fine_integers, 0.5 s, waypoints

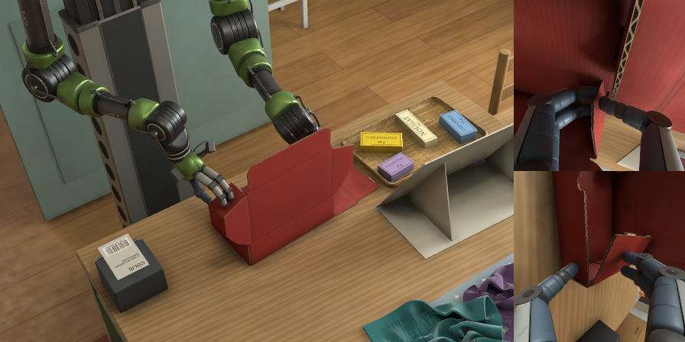R 447 -49 82, 72 25 -65, 65 8 75, 61, tips 0 -39 143, 12 40 145, -12 38 145. L 533 165 26, 17 -19 -97, -4 98 -20, 0, tips 0 6 126, 12 -9 130, -12 -6 129. Base. Camera 1532 -591 1293, -63 38 -68, 57 82 -7
44696,-4907,8194,15944,19405,9847,6103,0,-3903,14331,1152,3975,14470,-1151,3845,14485,53309,16477,2569,-881,29550,-2954,0,0,607,12629,1152,-887,13032,-1152,-628,12856,0,0,0

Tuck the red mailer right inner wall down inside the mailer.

44946,-4855,7634,15218,20428,9519,5826,0,-3877,14365,1151,3829,14494,-1152,3815,14457,53018,16381,1763,-793,29654,-3005,0,0,-1088,11343,1152,912,11836,-1151,775,12067,6,12,0
